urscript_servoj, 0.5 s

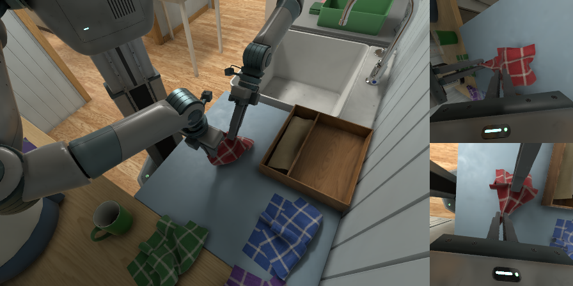R joints 68 14 -99 107 -111 71 -17, 436 76 83, -9 19 -98, 92 39 -1, 9. L joints 35 63 -74 129 50 -41 89, 423 171 86, 24 -57 -79, -30 72 -62, 9. Torso joints 881. Base. Camera 802 -78 669, -54 25 -81, 55 83 -11
servoj([1.1895, 0.2362, -1.7345, 1.8602, -1.9365, 1.2442, -0.2983]) # right
rq_move(237) # right
servoj([0.6104, 1.0939, -1.2996, 2.2444, 0.8777, -0.7100, 1.5500]) # left
rq_move(237) # left
set_torso([0.881])
set_base([0.000, 0.000, 0.0000])

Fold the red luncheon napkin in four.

servoj([1.1480, 0.3031, -1.7870, 1.8021, -1.9702, 1.1583, -0.3934]) # right
rq_move(242) # right
servoj([0.5608, 0.9498, -1.3085, 2.1115, 0.7887, -0.7057, 1.5582]) # left
rq_move(245) # left
set_torso([0.880])
